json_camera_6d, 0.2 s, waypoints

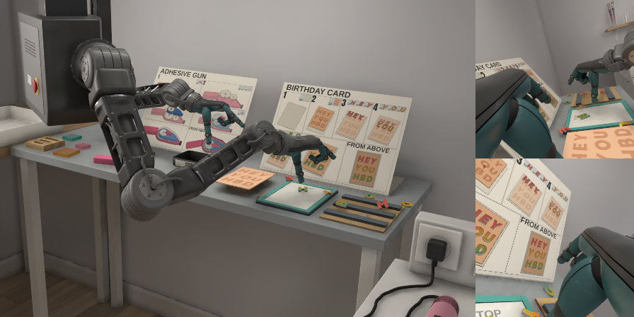R 221 24 1586, 46 75 47, 81 -58 13, 68, tips 15 -10 124, 15 103 125, 6 44 75, -10 40 66. L -38 -79 1734, 38 90 -22, -87 42 26, 72, tips 15 12 123, 15 -106 124, 6 -44 75, -10 -40 66. Base. Camera 1435, 3 -95 -30
{"right": {"position": [0.221, 0.024, 1.586], "rotation": [-0.369, -0.325, 0.871, 0.808, -0.575, 0.127], "gripper": 0.068, "thumb": [0.015, -0.010, 0.124], "index": [0.015, 0.103, 0.125], "middle": [0.006, 0.044, 0.075], "ring": [-0.010, 0.040, 0.066]}, "left": {"position": [-0.038, -0.079, 1.734], "rotation": [-0.324, -0.089, -0.942, -0.868, 0.425, 0.258], "gripper": 0.072, "thumb": [0.015, 0.012, 0.123], "index": [0.015, -0.106, 0.124], "middle": [0.006, -0.044, 0.075], "ring": [-0.010, -0.040, 0.066]}, "base": [0.000, 0.000, 0.000]}

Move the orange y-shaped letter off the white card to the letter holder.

{"right": {"position": [0.223, 0.026, 1.588], "rotation": [-0.283, -0.329, 0.901, 0.866, -0.492, 0.093], "gripper": 0.050, "thumb": [0.015, 0.003, 0.125], "index": [0.015, 0.090, 0.125], "middle": [0.006, 0.043, 0.075], "ring": [-0.010, 0.040, 0.066]}, "left": {"position": [-0.038, -0.080, 1.734], "rotation": [-0.324, -0.089, -0.942, -0.867, 0.425, 0.258], "gripper": 0.072, "thumb": [0.015, 0.012, 0.123], "index": [0.016, -0.106, 0.124], "middle": [0.006, -0.043, 0.075], "ring": [-0.010, -0.040, 0.066]}, "base": [0.000, 0.000, 0.000]}
